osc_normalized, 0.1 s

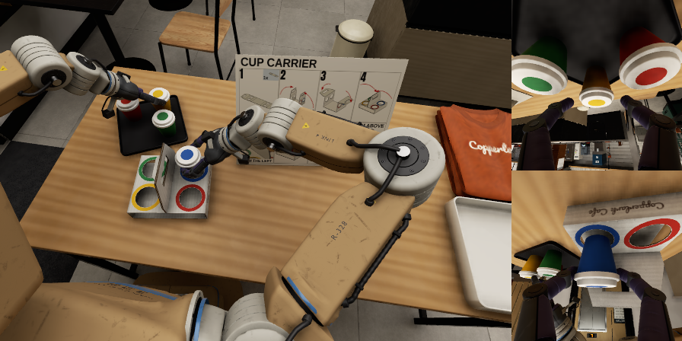R 424 -113 101, 12 71 -69, -99 17 0, 55, tips 0 -36 146, 0 36 146. L 645 34 91, 53 -30 -79, 49 87 0, 71, tips 0 45 146, 0 -43 146. Base. Camera 66 -264 678, 49 -3 -87, 0 -100 3

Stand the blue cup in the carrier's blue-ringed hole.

[0.002, 0.001, -0.054, 0.000, 0.000, 0.000, 0.36, 0.000, 0.000, 0.000, 0.000, 0.000, 0.000, 0.040, -0.020, -0.052, 0.000, 0.000, 0.000, -0.11, 0.000, 0.000, 0.000, 0.000, -0.024, 0.000, 0.000, 0.000, 0.000]
